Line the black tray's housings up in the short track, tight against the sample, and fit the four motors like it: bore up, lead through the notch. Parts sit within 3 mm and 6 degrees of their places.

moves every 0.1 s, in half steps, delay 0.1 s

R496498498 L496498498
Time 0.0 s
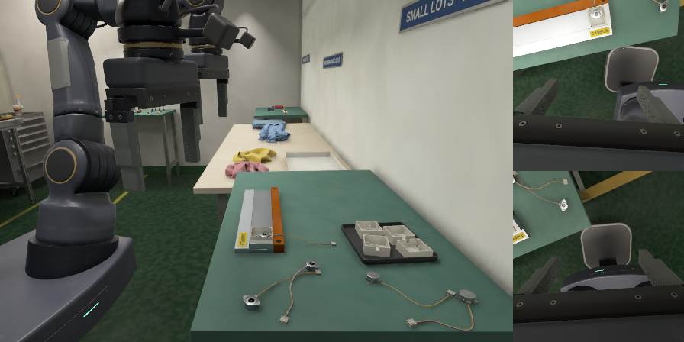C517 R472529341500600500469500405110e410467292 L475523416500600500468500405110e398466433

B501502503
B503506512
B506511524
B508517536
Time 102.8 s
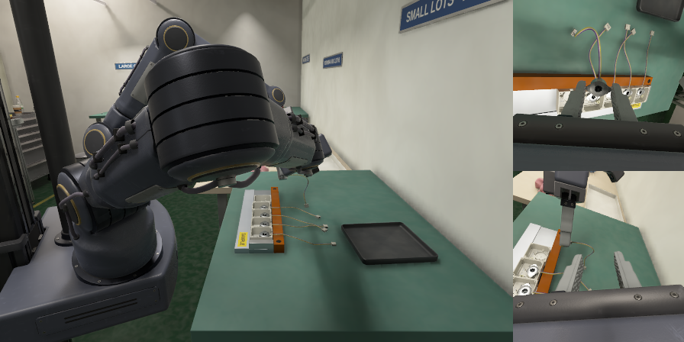C517 R528552433522541589592461495042e485500314 L513572460508593463503463407035e446475460

R483498434472544536500 L445534516558512512500e484500400
R481498433472544534500 L449536517555512513500
R480498435472542534500 L467534512534508508500
R478498434472542536500 L482534505514504502500
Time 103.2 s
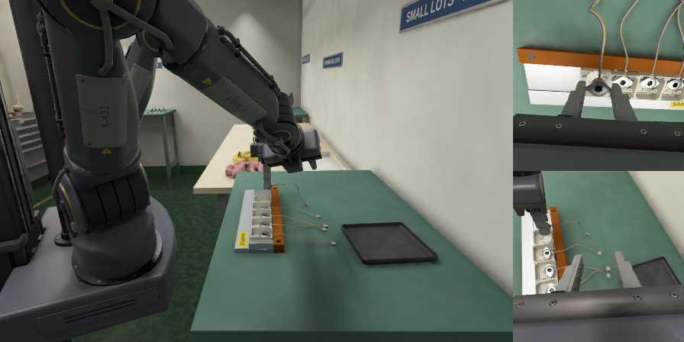C517 R524552418534565568594483470042e459472330 L504580462500600499497499400035e443476442

R476498435472542536500 L492522503
R475498432474542535500
R474496428472542534500
R472496429472542536500
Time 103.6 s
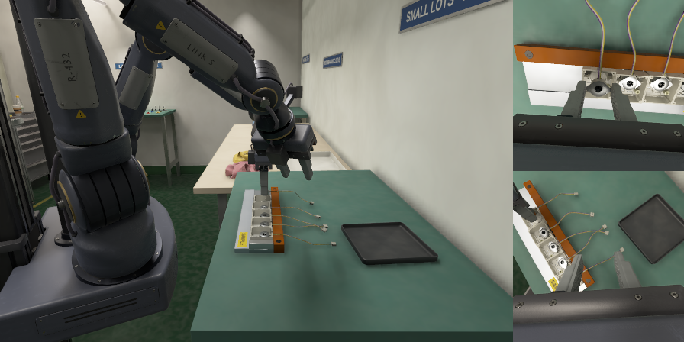C517 R519552404532585543582498443042e440461350 L503583463500600500496500400035e444477441

R471496431471544538500 L497498501
R471496431472542536500e480492576
R471494431472542536500e494494576
R469494435474540535500e508498569
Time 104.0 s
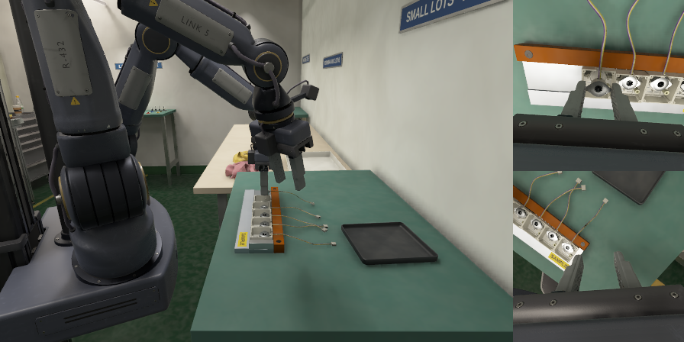C517 R513551389516598515559503419042e435459367 L503583463500600500496500400035e444477441

R473494442477534529500
R479494454481528524500
R485496474489516515500
R492498492496506505500
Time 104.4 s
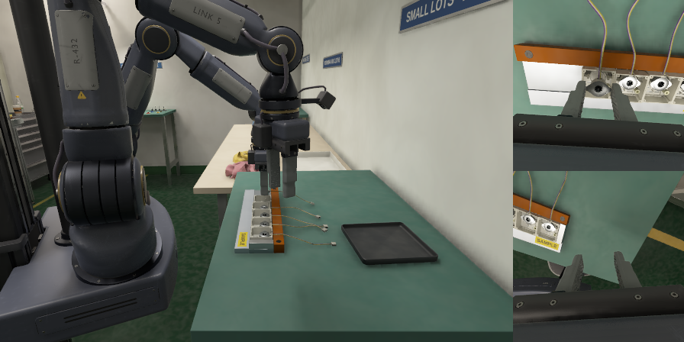C517 R509551379500600500540500408042e438459376 L503583463500600500496500400035e444477441

hold
hold
hold
hold
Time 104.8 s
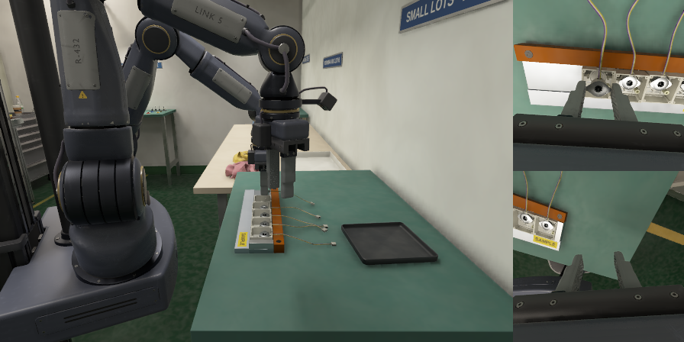C517 R509551379500600500540500408042e438459376 L503583463500600500496500400035e444477441

hold
L499506502
L499514502
L497516501
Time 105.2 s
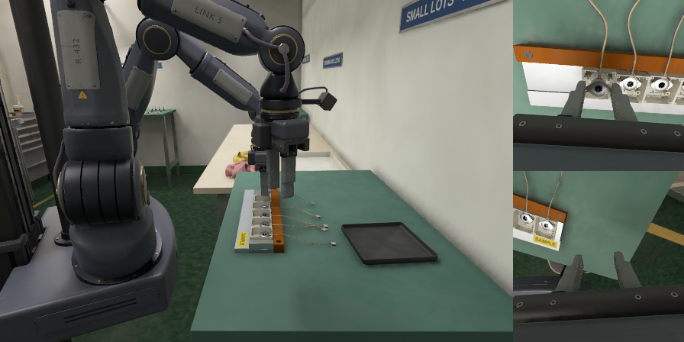C517 R509551379500600500540500408042e438459376 L503584463500600500496500400035e445477441

L498514499
R498498499 L498512499
L498510499
hold
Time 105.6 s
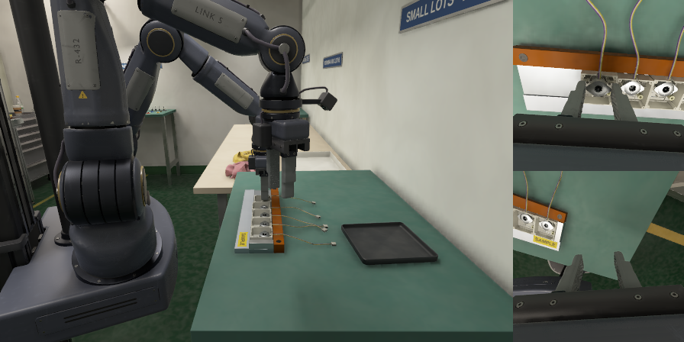C517 R509551379500600500540500408042e438459376 L503587463500600500496500400035e447478441

L497500501
hold
hold
hold
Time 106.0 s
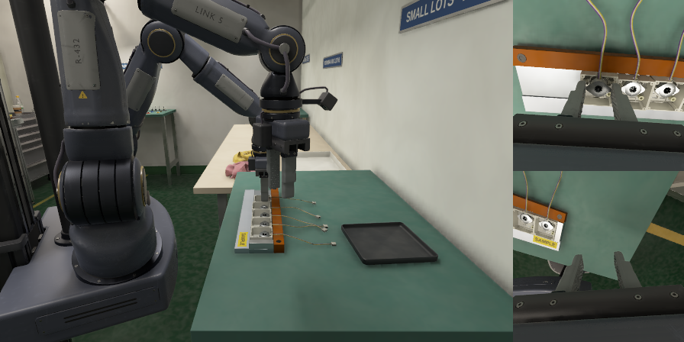C517 R509551379500600500540500408042e438459376 L503587463500600500496500400035e447478441

L497498501500500500504
hold
hold
L498500499
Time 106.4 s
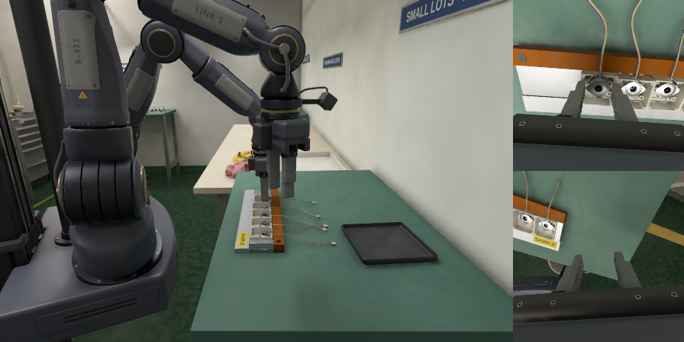C517 R509551379500600500540500408042e438459376 L503587463500600500496500400039e447478441

hold
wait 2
L497498501500500500475
hold
hold
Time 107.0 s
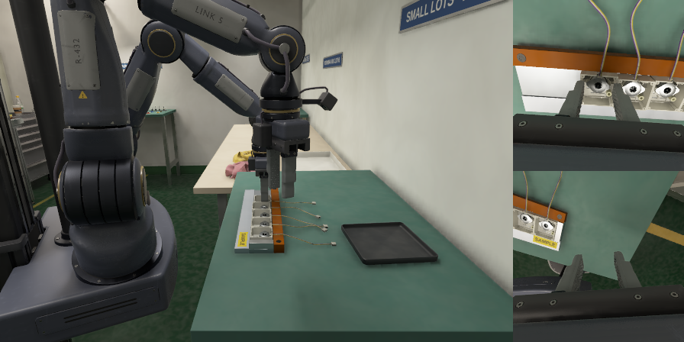C517 R509551379500600500540500408042e438459376 L503588463499600500496500400039e447478441

hold
hold
hold
hold
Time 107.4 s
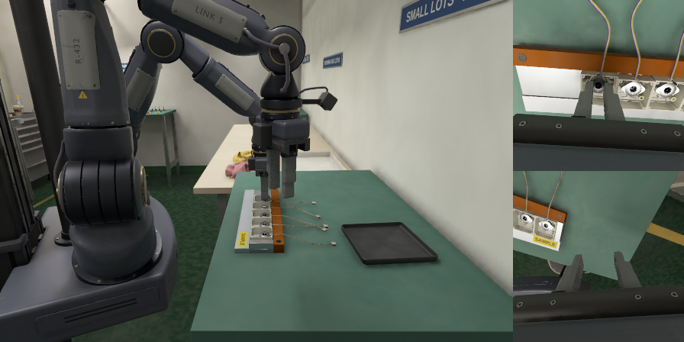C517 R509551379500600500540500408042e438459376 L503588463499600500496500400014e447478441

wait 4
L497500501
hold
hold
hold
L498504499
L498508499
L497512501500498500500
L497512501
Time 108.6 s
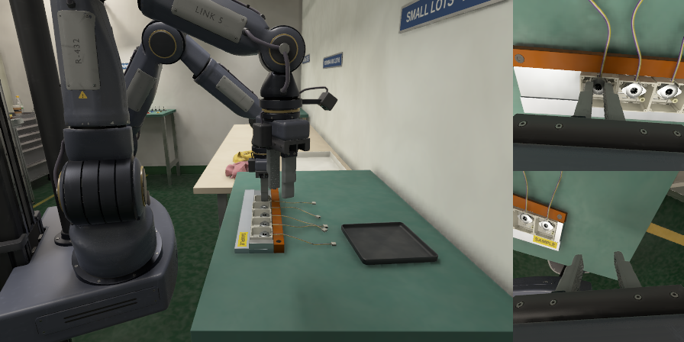C517 R509551379500600500540500408042e438459376 L503589463499600500497500400014e448479441

L497512501
L497516501
L497516501500500500500
hold
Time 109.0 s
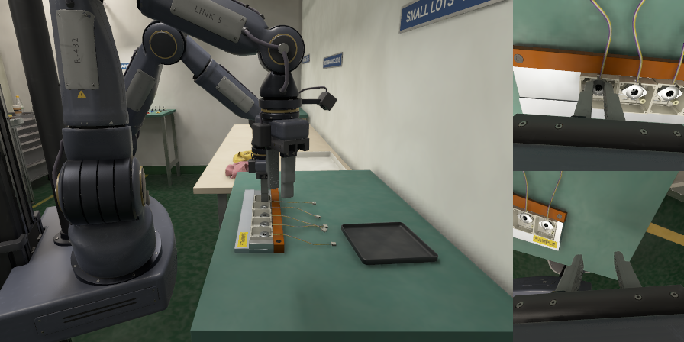C517 R509551379500600500540500408042e438459376 L503589463500600500497500400014e448479441

hold
L497516501500494500500
L497516501500488500500
L497516501500486500500
L496516500500486500500
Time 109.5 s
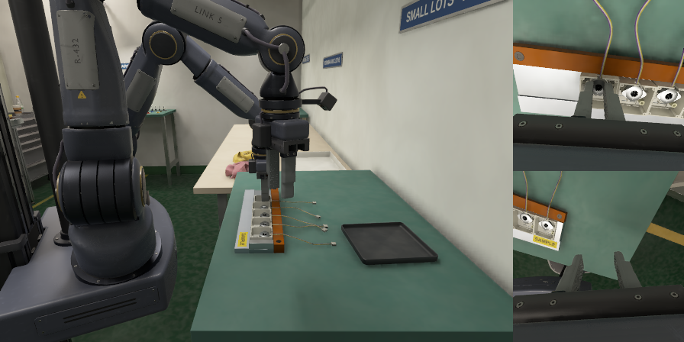C517 R509551379500600500540500408042e438459376 L503589463500600500503500400014e448480441

L496516500500490500500
hold
hold
L496502500
L494486498
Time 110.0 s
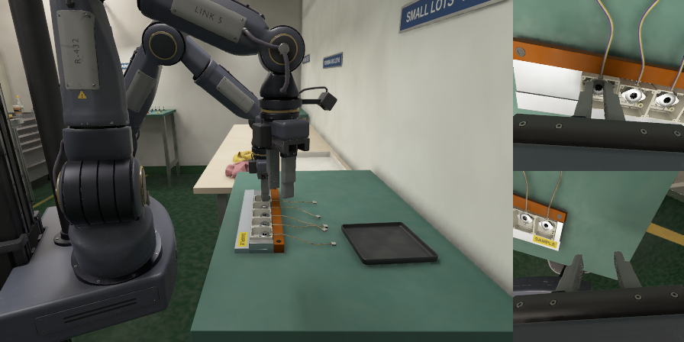C517 R509551379500600500540500408042e438459376 L503589463500600500507500400014e448480440

L496472485500504500500e483490488
L495464472500508500500e477488482
L495476452500512500500e479492478
L494492443500512500500e485498474
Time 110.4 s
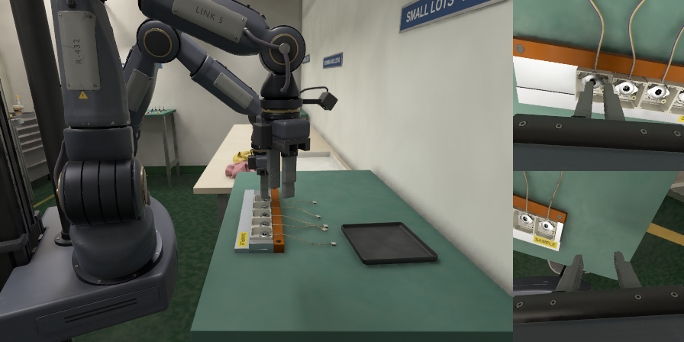C517 R509550379500600500540500408042e438459376 L503584459500600500503500400014e443477437

L496508455500508500500
L497516472500504500500
L497520486
L497520497
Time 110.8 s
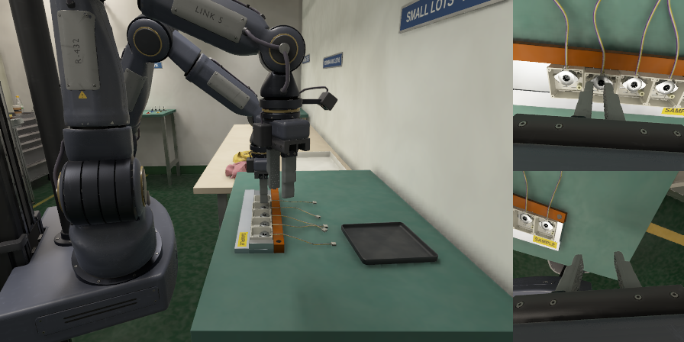C517 R509551379500600500540500408042e438459376 L502586450499600500498500400014e443479433

L497514501
hold
hold
hold
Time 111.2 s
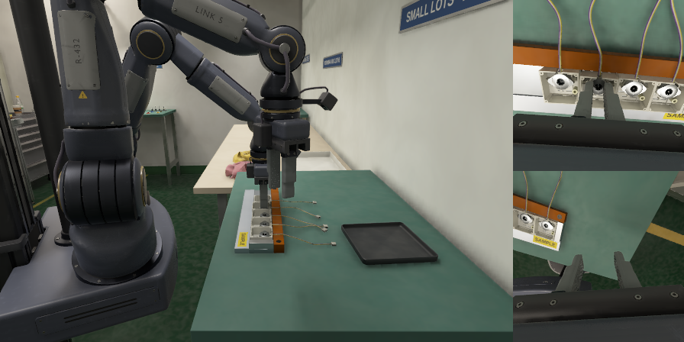C517 R509551379500600500540500408042e438459376 L502589450499600500498500400014e444479433

L502498501
L506498501
L506500501
L504500502
L502498501
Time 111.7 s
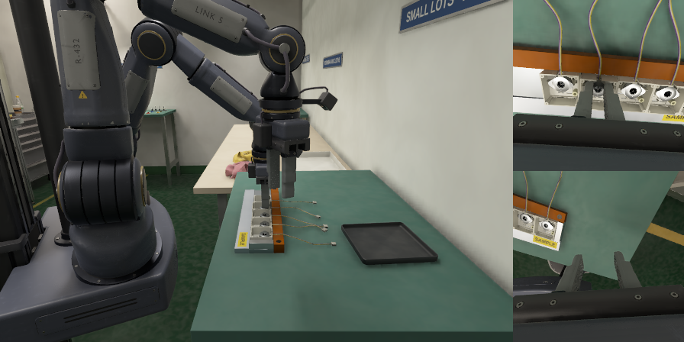C517 R509551379500600500540500408042e438459376 L503589450499600500498500400014e445480434

L502498501
hold
hold
hold
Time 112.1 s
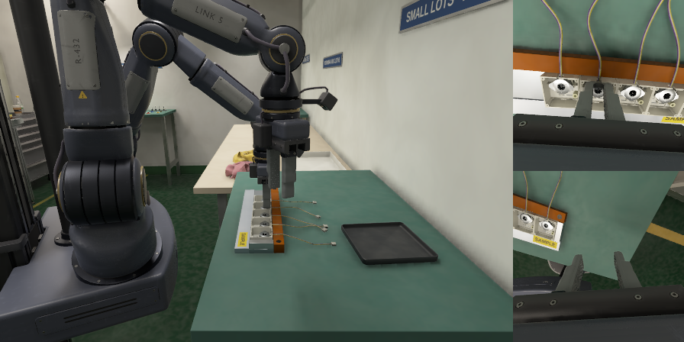C517 R509551379500600500540500408042e438459376 L504589450499600500498500400014e446480434

L494490499
L489482500
L491484501
hold
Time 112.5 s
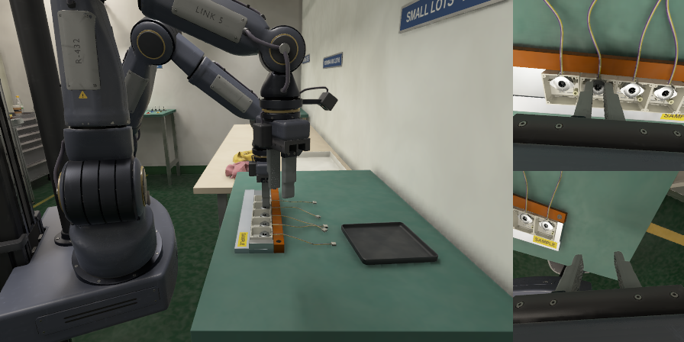C517 R509551379500600500540500408042e438459376 L503586450500600500498500400014e444479434

hold
hold
L497486501498500499540
L497468501498500499540
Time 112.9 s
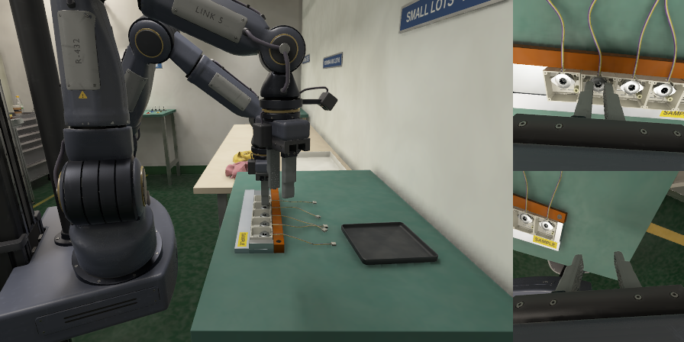C517 R509551379500600500540500408042e438459376 L503585450500600500498500400014e443478434

L497444501500500500540
L498424499500500500540e465478500
L498416499500500500539
L497416501
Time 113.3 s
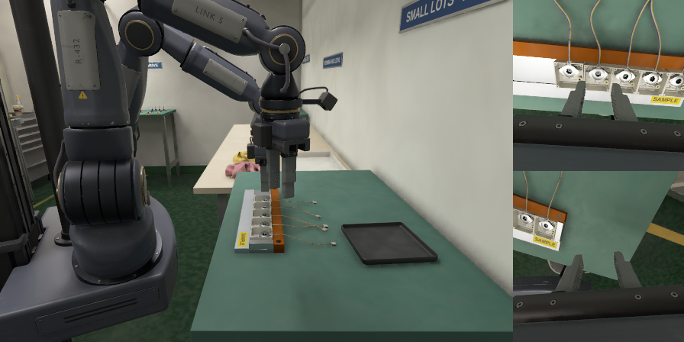C517 R509551379500600500540500408042e438459376 L503570450500600499498499400049e436473435

L499436502
L497458501
L497480501
hold
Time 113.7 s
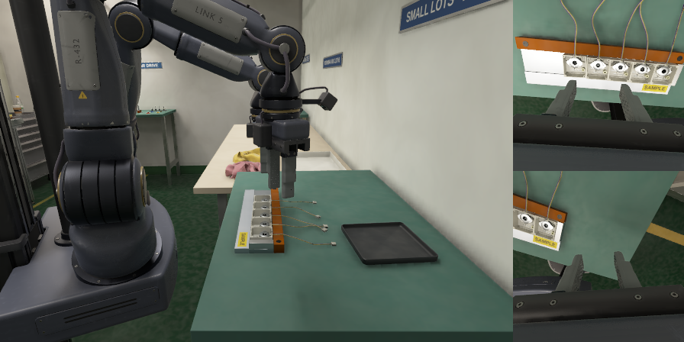C517 R509551379500600500540500408042e438459376 L503561450500600500498500400060e432471437

hold
hold
L498498499
hold
